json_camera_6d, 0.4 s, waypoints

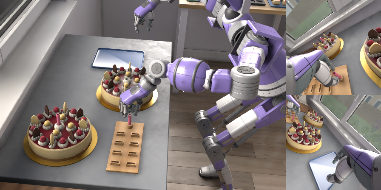R 2 -313 1753, -4 80 59, -90 23 -37, 25, tips 15 19 125, 15 75 126, 6 43 74, -10 40 66. L -48 71 1392, -3 81 59, 96 -14 24, 13, tips 15 -26 124, 15 -66 126, 6 -43 74, -10 -40 66. Base. Camera 1756, 4 -81 -59
{"right": {"position": [0.002, -0.313, 1.753], "rotation": [0.436, 0.548, -0.714, -0.899, 0.229, -0.373], "gripper": 0.025, "thumb": [0.015, 0.019, 0.125], "index": [0.015, 0.075, 0.126], "middle": [0.006, 0.043, 0.074], "ring": [-0.010, 0.040, 0.066]}, "left": {"position": [-0.048, 0.071, 1.392], "rotation": [-0.280, -0.575, 0.769, 0.959, -0.140, 0.245], "gripper": 0.013, "thumb": [0.015, -0.026, 0.124], "index": [0.015, -0.066, 0.126], "middle": [0.006, -0.043, 0.074], "ring": [-0.010, -0.040, 0.066]}, "base": [0.000, 0.000, 0.000]}

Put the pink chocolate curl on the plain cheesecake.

{"right": {"position": [0.002, -0.313, 1.753], "rotation": [0.436, 0.548, -0.714, -0.899, 0.229, -0.373], "gripper": 0.025, "thumb": [0.015, 0.019, 0.125], "index": [0.015, 0.074, 0.126], "middle": [0.006, 0.043, 0.074], "ring": [-0.010, 0.040, 0.066]}, "left": {"position": [-0.049, 0.082, 1.400], "rotation": [-0.279, -0.575, 0.769, 0.960, -0.139, 0.244], "gripper": 0.004, "thumb": [0.015, -0.032, 0.124], "index": [0.016, -0.056, 0.125], "middle": [0.006, -0.043, 0.075], "ring": [-0.010, -0.040, 0.066]}, "base": [0.000, 0.000, 0.000]}
